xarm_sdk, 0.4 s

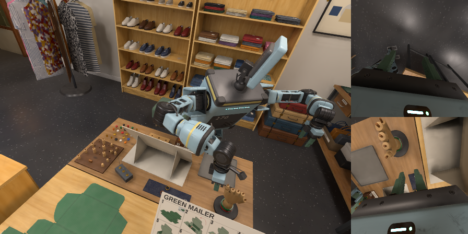R 542 -307 1019, 7 8 -99, 78 -63 0, 25. L 389 392 1014, 1 0 -100, 93 -37 1, 71. Base. Camera 878 -669 1703, -75 28 -60, 28 96 10
right.set_servo_cartesian([542.2, -307.4, 1018.8, 179.9, -6.1, 51.2])
right.set_gripper_position(197)
left.set_servo_cartesian([388.7, 391.6, 1014.3, 179.6, -0.2, 68.0])
left.set_gripper_position(546)
base.move(0.0, 0.0, 0.0)

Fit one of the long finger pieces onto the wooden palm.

right.set_servo_cartesian([543.5, -315.9, 1017.8, 179.7, -5.6, 51.3])
left.set_servo_cartesian([388.5, 392.1, 1014.1, 179.6, -0.2, 68.0])
base.move(-0.1, -0.1, 0.0)
